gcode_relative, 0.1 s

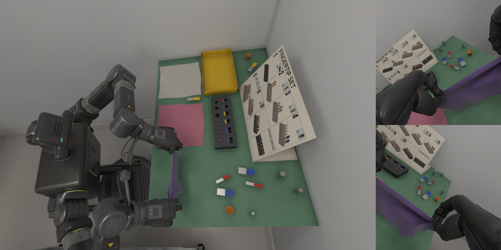R 490 -285 182, 3 7 -100, 99 -15 2, 0, tips 16 42 122, 24 56 124, 6 56 124, -10 42 56, -22 42 51. L 527 -93 182, 0 -7 -100, -97 22 -2, 0, tips 13 -46 120, 22 -42 123, 7 -57 123, -10 -43 56, -22 -42 51. Base. Camera 638 -349 846, -3 46 -89, 97 -20 -14

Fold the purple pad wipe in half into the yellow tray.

T1 G91 G1 X0.8 Y9.8 Z0.0 A0.4 B0.4 C-0.5 S0.0
T2 G91 G1 X1.5 Y9.1 Z0.0 A0.4 B0.4 C-0.5 S0.0
